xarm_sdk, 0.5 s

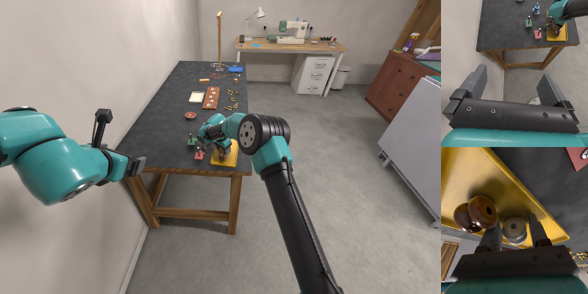R 799 -74 25, 16 -18 -97, 74 67 0, 50. L 416 225 363, 79 -3 -61, -25 -93 -27, 94. Camera 54 -6 708, 74 -5 -67, -7 -100 0
right.set_servo_cartesian([798.9, -73.7, 24.7, 179.9, 13.7, 131.9])
right.set_gripper_position(454)
left.set_servo_cartesian([416.1, 225.0, 362.8, -155.9, -47.8, -33.2])
left.set_gripper_position(850)

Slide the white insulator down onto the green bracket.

right.set_servo_cartesian([798.8, -73.7, 24.7, 179.7, 14.0, 131.9])
right.set_gripper_position(62)
